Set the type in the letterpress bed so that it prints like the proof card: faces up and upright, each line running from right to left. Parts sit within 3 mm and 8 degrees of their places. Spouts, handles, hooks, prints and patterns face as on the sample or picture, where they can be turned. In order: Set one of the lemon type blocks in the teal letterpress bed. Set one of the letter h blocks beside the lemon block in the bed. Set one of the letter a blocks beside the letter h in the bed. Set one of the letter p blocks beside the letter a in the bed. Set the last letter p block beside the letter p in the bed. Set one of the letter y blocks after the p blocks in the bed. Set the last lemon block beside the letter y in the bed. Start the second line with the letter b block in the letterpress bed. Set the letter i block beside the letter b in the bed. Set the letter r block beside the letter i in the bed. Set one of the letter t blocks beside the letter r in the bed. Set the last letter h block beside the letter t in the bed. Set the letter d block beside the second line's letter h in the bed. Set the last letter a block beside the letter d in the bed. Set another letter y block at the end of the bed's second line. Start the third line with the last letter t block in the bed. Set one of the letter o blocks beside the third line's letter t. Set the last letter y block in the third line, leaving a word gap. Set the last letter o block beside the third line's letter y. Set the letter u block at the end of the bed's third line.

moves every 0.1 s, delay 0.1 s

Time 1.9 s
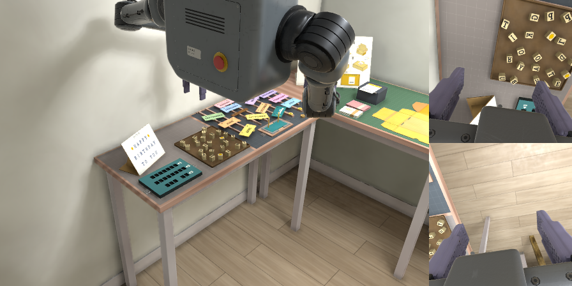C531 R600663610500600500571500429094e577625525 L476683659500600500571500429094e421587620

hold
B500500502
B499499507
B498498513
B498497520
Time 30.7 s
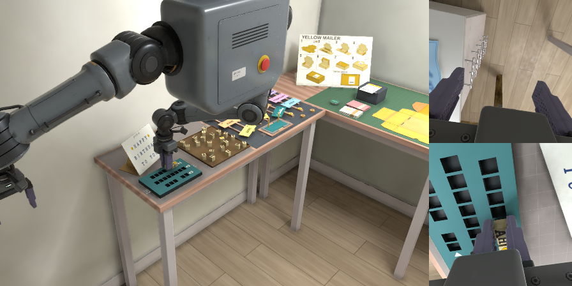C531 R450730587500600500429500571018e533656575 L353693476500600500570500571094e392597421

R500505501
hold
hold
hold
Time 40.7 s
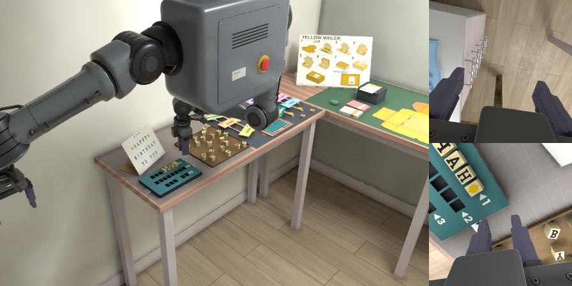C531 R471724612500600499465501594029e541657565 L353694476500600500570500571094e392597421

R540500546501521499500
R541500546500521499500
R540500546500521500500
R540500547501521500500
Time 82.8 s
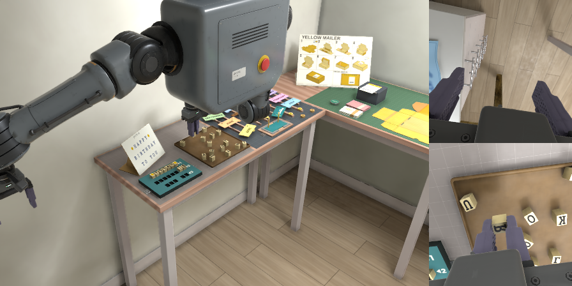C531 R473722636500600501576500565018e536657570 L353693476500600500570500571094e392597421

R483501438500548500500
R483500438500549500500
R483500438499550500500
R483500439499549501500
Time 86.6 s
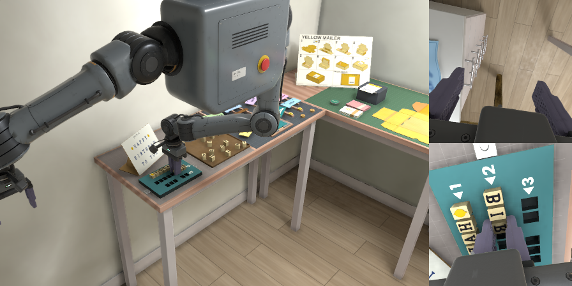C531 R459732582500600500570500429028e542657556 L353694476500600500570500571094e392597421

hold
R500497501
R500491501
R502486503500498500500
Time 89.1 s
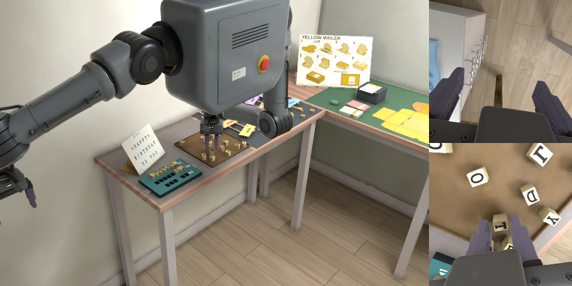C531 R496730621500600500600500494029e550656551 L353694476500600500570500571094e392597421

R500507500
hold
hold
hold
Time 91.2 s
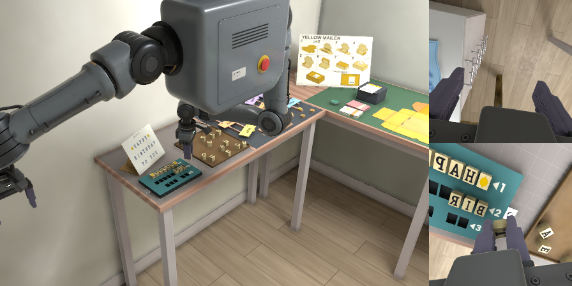C531 R469722592500600501500499600018e549657559 L353694476500600500570500571094e392597421

R473500472499454500500e477501513
R475501474499458500500
R478502478499463500500
R485506484499474500500
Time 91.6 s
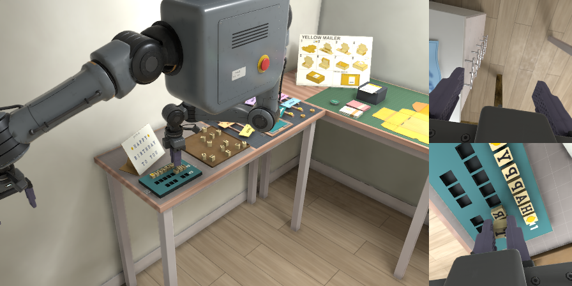C531 R458723581500600500440500580018e540657565 L353694476500600500570500571094e392597421

R491510491500486500500
R497511497500494500500
R500509499
R500505500
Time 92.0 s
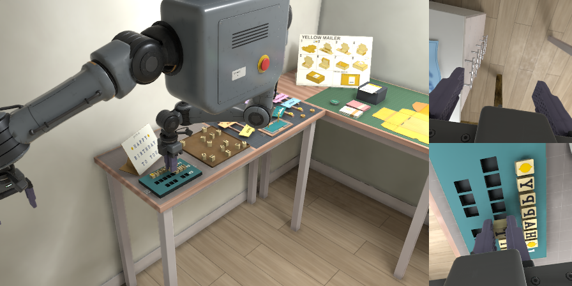C531 R456727578500600500429500571018e538657570 L353693476500600500570500571094e392597421

hold
hold
hold
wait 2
R500503500
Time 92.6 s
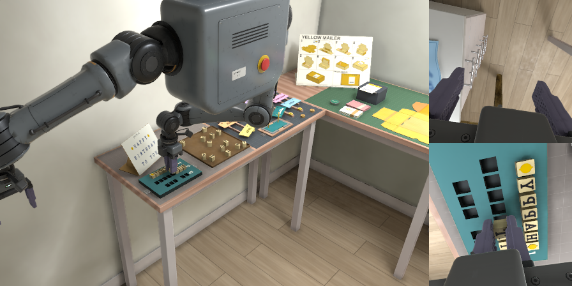C531 R456727578500600500430500571018e538657570 L353693476500600500570500571094e392597421

R501505500
R501506501
R500507500
R500508500
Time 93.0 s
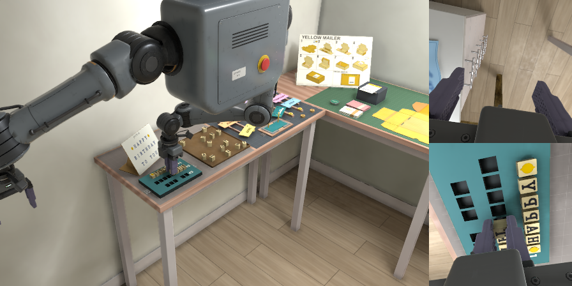C531 R456730578500600500430500571018e538656573 L353693476500600500570500571094e392597421

R500508500
hold
R500501500
hold
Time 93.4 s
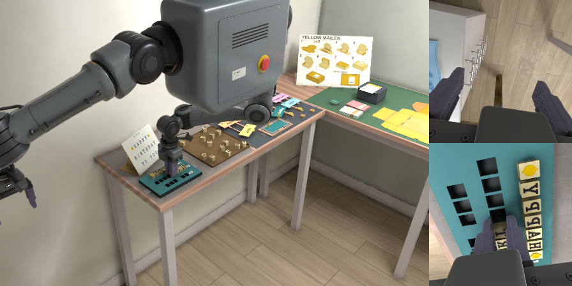C531 R456732578500600500430500571018e538656574 L353694476500600500570500571094e392597421

hold
R500500500500500500511
hold
hold
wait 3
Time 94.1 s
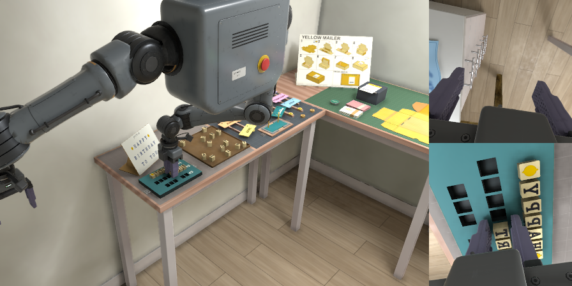C531 R456732578500600500430500571029e538656574 L353694476500600500570500571094e392597421

R500497500
R500491500
R503486502
R508482506500499500500
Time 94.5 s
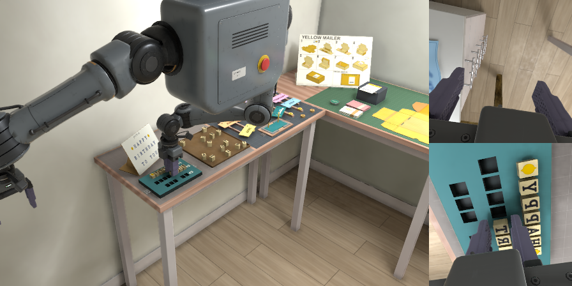C531 R456728579500600500430500571029e539657571 L353693476500600500570500571094e392597421

R519485514500497500500
R531492524500494500500
R542497532500493500500
R548499536500492500500
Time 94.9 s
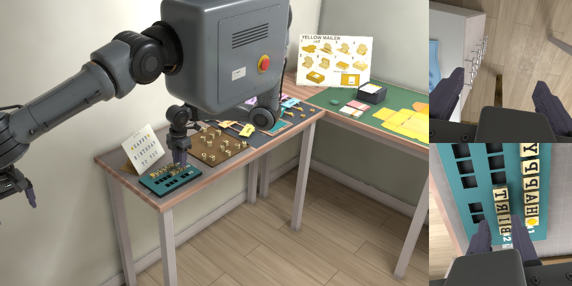C531 R469724589500600500424500565029e546657565 L353693476500600500570500571094e392597421

R550500538500492500500e523499488
R551500539500492500500e520498483
R551501538500491499500e514498480
R551500538501491499500e507499483
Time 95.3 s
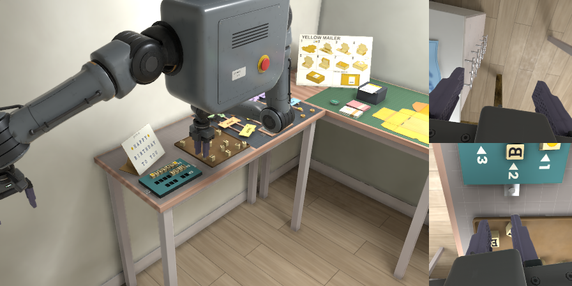C531 R491724606500600499416500555029e554656558 L353693476500600500570500571094e392596421

R550500539501492500500e500500486
R551500539500492500500e493500489
R548501536500492500500e492500497
R543503533501493499500e499501508
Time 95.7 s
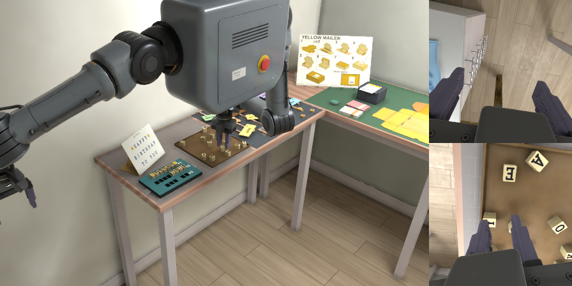C531 R513724622499600499410500544029e552656554 L353693476500600500570500571094e392596421

R534504527501494499500e503501511
R522504517e505500508
R510504508500499500500e506499505
hold
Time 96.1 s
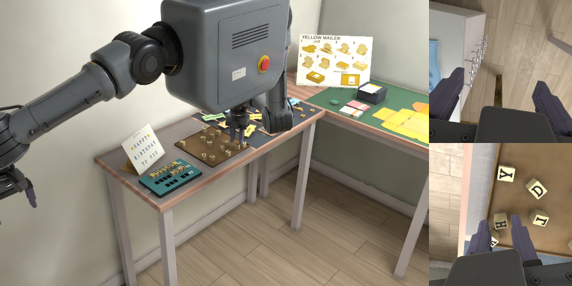C531 R524726631500600499408500538029e553657557 L353693476500600500570500571094e392597421

hold
hold
hold
hold
R499506501
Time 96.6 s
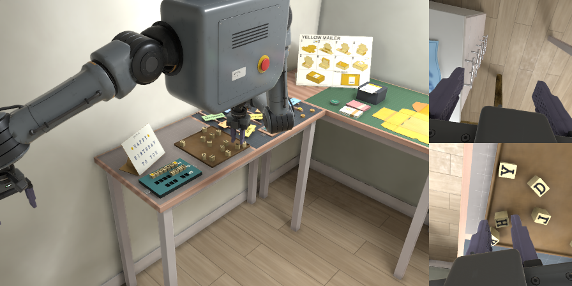C531 R524726631500600500408500539029e554656558 L353694476500600500570500571094e392597421

R499512500
R501514500
R501512500500500500471
R500507500
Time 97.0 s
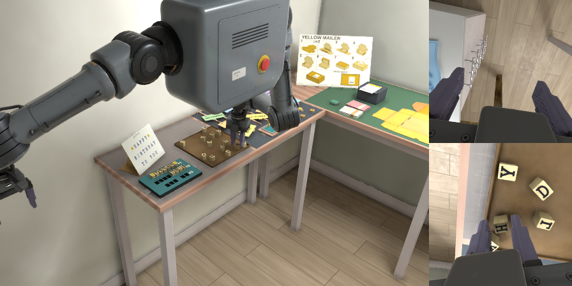C531 R524731631500600500408500538029e561655561 L353694476500600500570500571094e392597421

hold
hold
R500499500
R500494500
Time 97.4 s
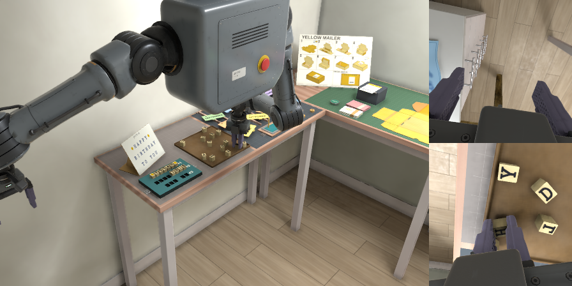C531 R524732631500600500408500538018e561655561 L353694476500600500570500571094e392597421

R499487500
R497481499
R495479496500501500500e465505484
R486484489500502500500e470502479
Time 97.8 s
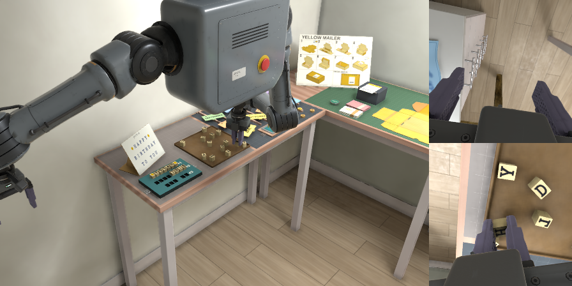C531 R523726631500600500408500539018e551657556 L353694476500600500570500571094e392597421

R475491480500504500500
R465496473500506499500
R457499467500507500500
R452500463500507501500
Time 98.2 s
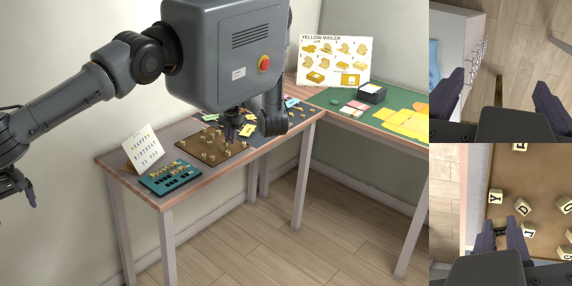C531 R508722619500600500412500547018e551656549 L353694476500600500570500571094e392597421

R451501462500507501500
R450501462500508500500
R450500463500508500500
R450500463499507501500
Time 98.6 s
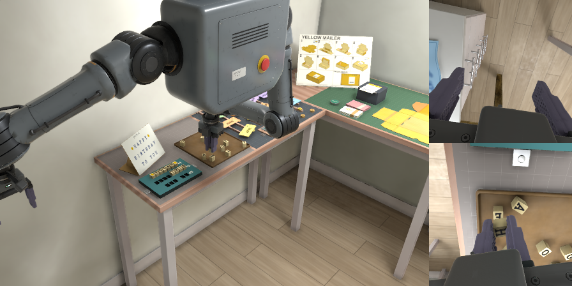C531 R487722602501600501418500557018e556656552 L353694476500600500570500571094e392597421

R451500462499507501500
R451500462500508500500
R452500463500508500500
R455500466500507501500
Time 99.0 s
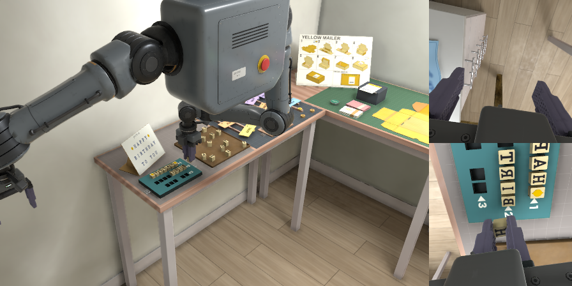C531 R465722585501600500425500566018e549657560 L353694476500600500570500571094e392597421

R461502470499505501500
R473506480499504500500
R484510488
R494511495500501501500
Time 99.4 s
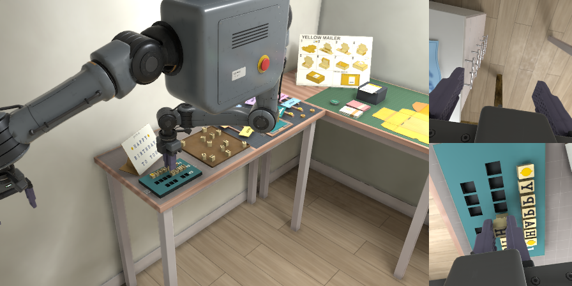C531 R453724576500600500429501571018e539657563 L353693476500600500570500571094e392597421

R499509499
R500505500
hold
R500500500
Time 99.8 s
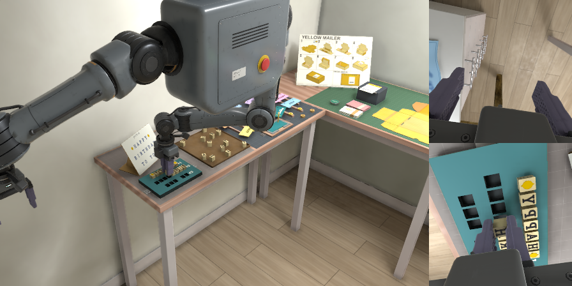C531 R452727575500600500430500571018e539657565 L353694476500600500570500571094e392597421

hold
hold
R501502500
R501505501
R501506501
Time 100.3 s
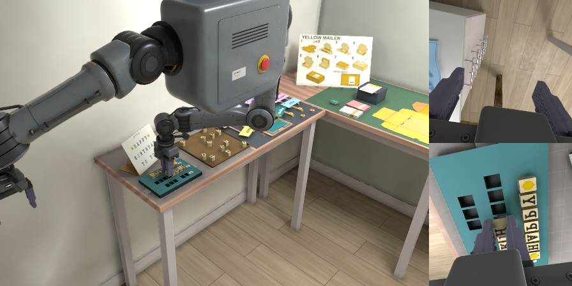C531 R453729575500600500430500571018e540657565 L353694476500600500570500571094e392597421

R500507500
R500508500
R500508501
R500505501
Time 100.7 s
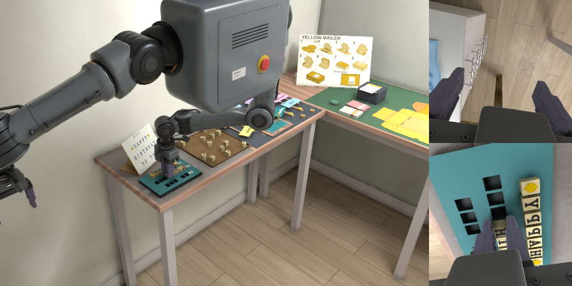C531 R453732575500600500429500571018e539657567 L353694476500600500570500571094e392597421

hold
hold
R500501500500500500511
hold
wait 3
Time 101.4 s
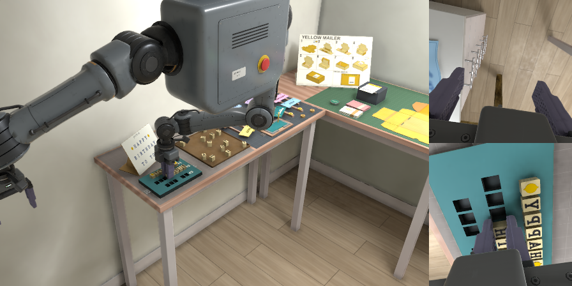C531 R453732575500600500429500571029e539657567 L353694476500600500570500571094e392597421

hold
R500496500
R500491500
R503486502500501500500
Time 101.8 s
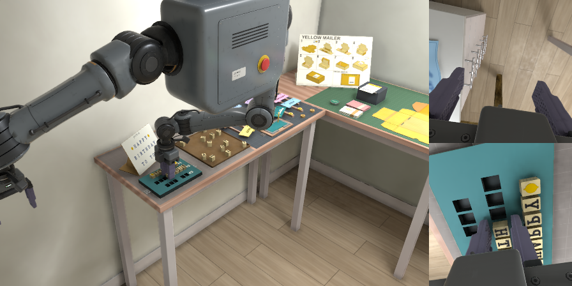C531 R453731575500600500429500571029e539657566 L353693476500600500570500571094e392597421

R508482507500502500500
R518484516500505500500
R530491528500509500500
R540497538500511499500
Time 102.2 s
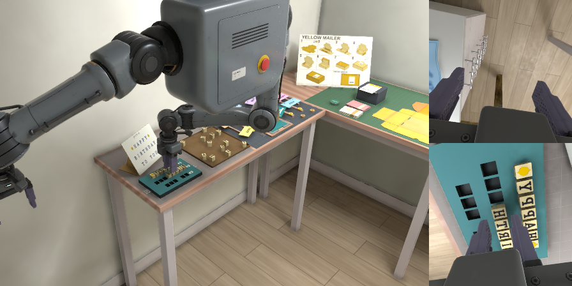C531 R458724581499600500434500575029e546657561 L353693476500600500570500571094e392597421

R545500543500513499500
R547500545500514500500
R548500546501514500500
R548500546501514500500
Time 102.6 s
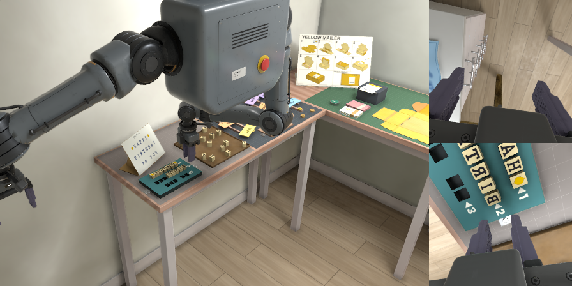C531 R478724600499600499450500587029e553656554 L353693476500600500570500571094e392597421

R548500546500513500500
R545502543500513499500
R541504540500512499500
R532504532501510500500
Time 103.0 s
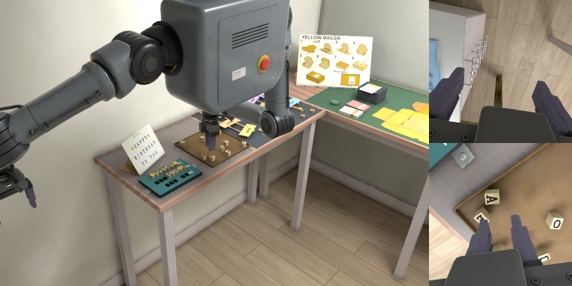C531 R499725620500600499469500595029e550656551 L353693476500600500570500571094e392597421

R519504519501506500500
R509504510500503499500
hold
hold
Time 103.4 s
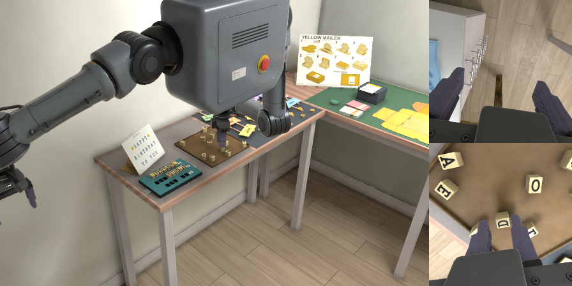C531 R506726628500600500477500597029e549657553 L353693476500600500570500571094e392597421

R500500499
hold
R500504500
R500510500
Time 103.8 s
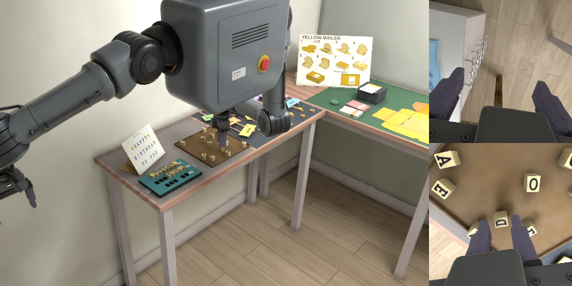C531 R506727628500600500477500597029e550657553 L353693476500600500570500571094e392597421

R500513500
R500513500
R500509500500500500471
R500504499
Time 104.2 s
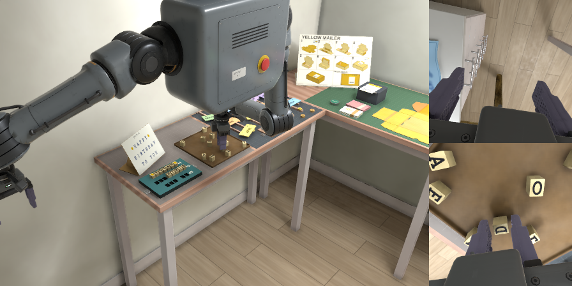C531 R506732628500600500477501597029e553656556 L353694476500600500570500571094e392597421

hold
R500500500
hold
hold
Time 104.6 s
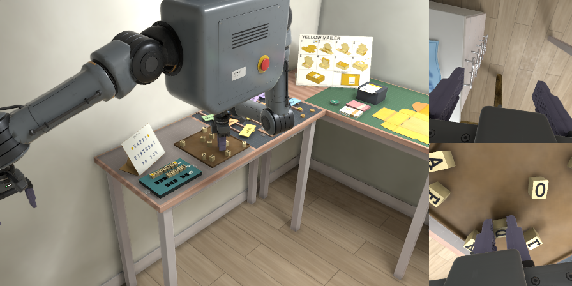C531 R506732627500600500477500597018e553656556 L353694476500600500570500571094e392597421

R500496500
R500490500
R499484499
R498480498500499500500
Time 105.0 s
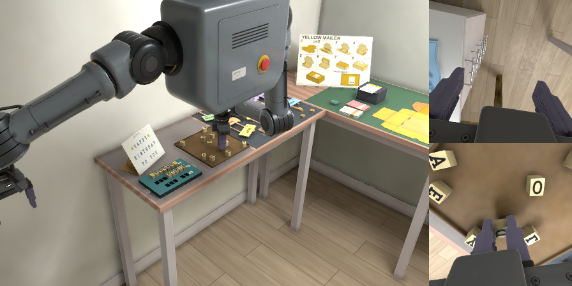C531 R506728627500600500477500597018e551656554 L353694476500600500570500571094e392597421

R491481492500497500500
R481487483500495500500
R471494472500493500500
R462498463500490500500
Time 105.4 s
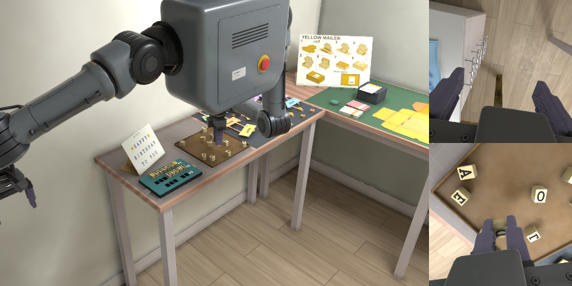C531 R496722618500600500468500595018e550656550 L353694476500600500570500571094e392597421

R456500458500488500500
R453500456500487501500
R453500456499487501500
R453500456499488500500
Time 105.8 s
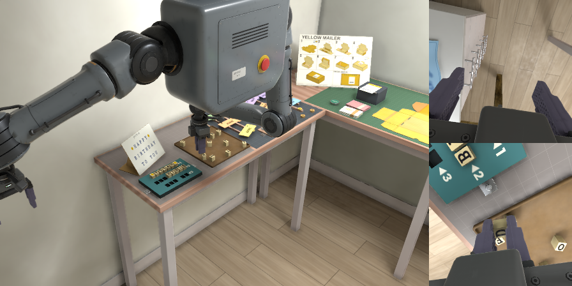C531 R476722598500600500450500587018e553656554 L353694476500600500570500571094e392597421

R453500456500488500500
R453500456500487501500
R456501458499488501500
R459501461499489500500
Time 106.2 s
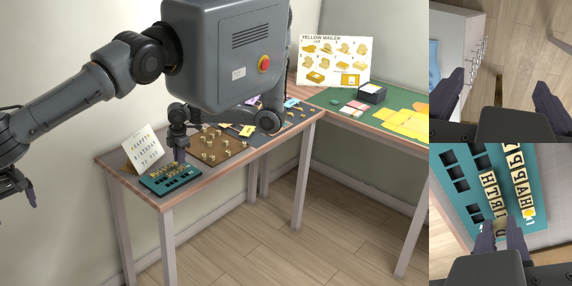C531 R459722581500600500436500577018e545657561 L353694476500600500570500571094e392597421

R468504470500491500500
R480509481500495501500
R491511491499498501500
R497510497499499500500
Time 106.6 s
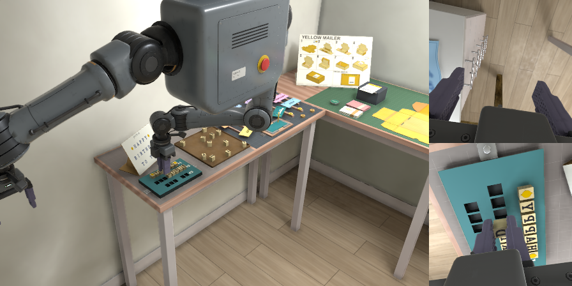C531 R449726571500600500430500571018e537657565 L353694476500600500570500571094e392597421

R499507500
hold
hold
hold
R500502500
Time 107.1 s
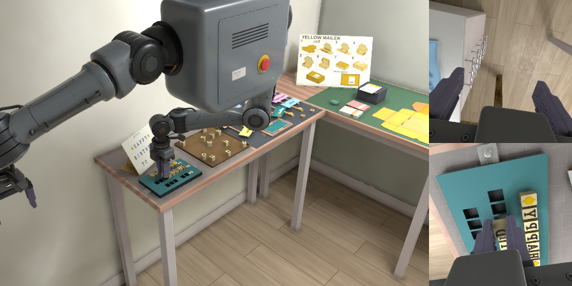C531 R449727572500600500429500571018e536657565 L353694476500600500570500571094e392597421

R500505500
R500506501
R500507501
R500508500
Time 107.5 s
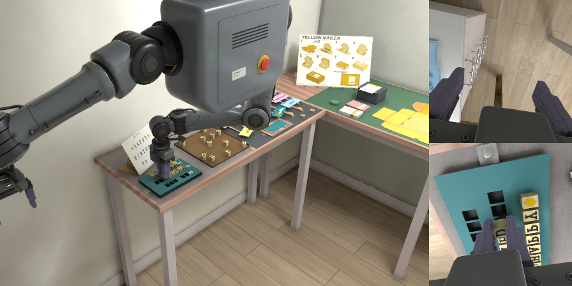C531 R449729572500600500429500571018e536657567 L353694476500600500570500571094e392597421

R500508500
hold
R500501500
hold
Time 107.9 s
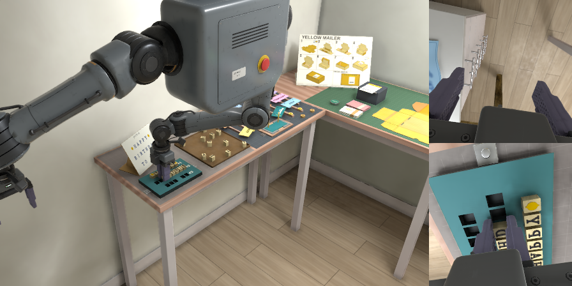C531 R449732572500600500430500571018e535657568 L353693476500600500570500571094e392597421

hold
R500501500500500500511
hold
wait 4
R500496500
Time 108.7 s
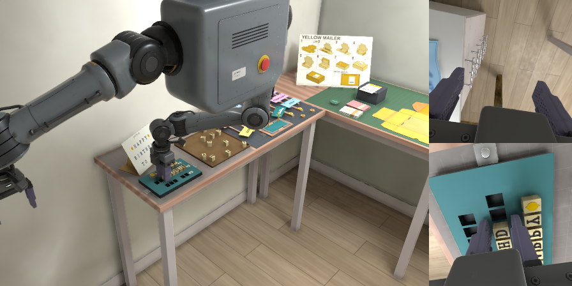C531 R449732572500600500430500571029e535657568 L353694476500600500570500571094e392597421

R500491500
R502486502500501500500
R507482506500503500500
R515484516500506500500
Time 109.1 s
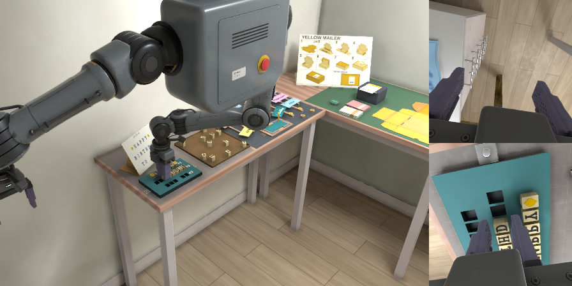C531 R450727572500600500430500572029e537657565 L353693476500600500570500571094e392597421

R526492526500510500500
R535497535500514500500
R540499540500516500500
R541500542501517500500
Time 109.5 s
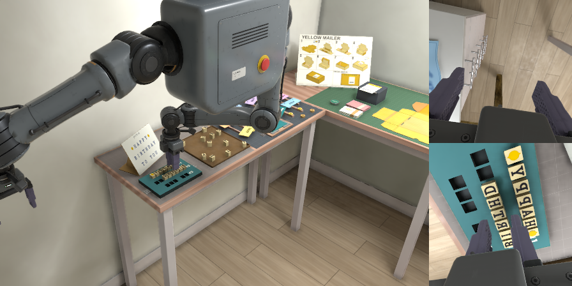C531 R462724585499600499444500583029e548657560 L353694476500600500570500571094e392597421

R542501543501517500500
R540502541500516499500
R536503537500515499500
R527504528500511500500
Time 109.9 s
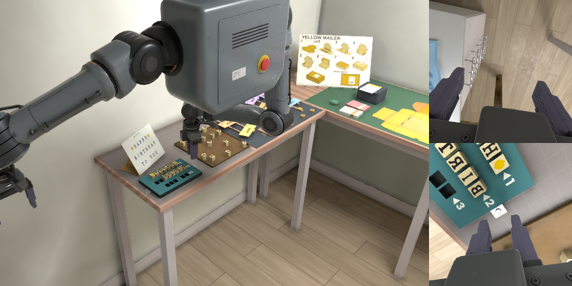C531 R480724603500600499466500594029e552656554 L353694476500600500570500571094e392597421

R518505518501507500500
R508504508501504500500
R503502503
hold
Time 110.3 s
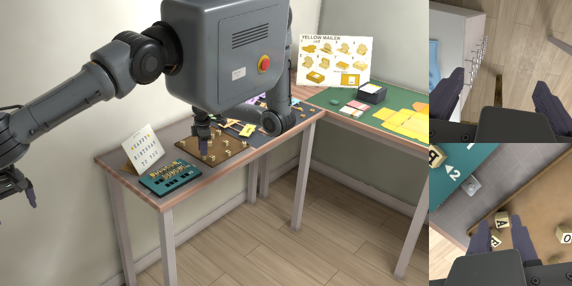C531 R486726610499600500476500597029e553656554 L353694476500600500570500571094e392597421

hold
R500506500
R500513500
R500514501
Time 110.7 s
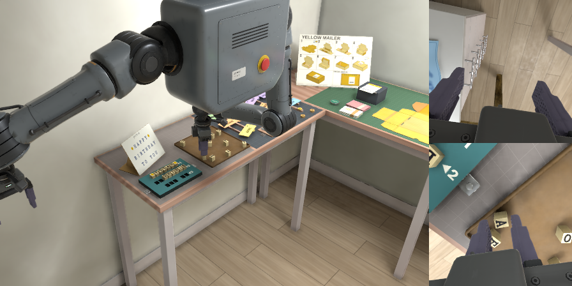C531 R487728610500600500476500597029e554656556 L353693476500600500570500571094e392597421

R500511500500500500471
R500506500
R500502500
hold
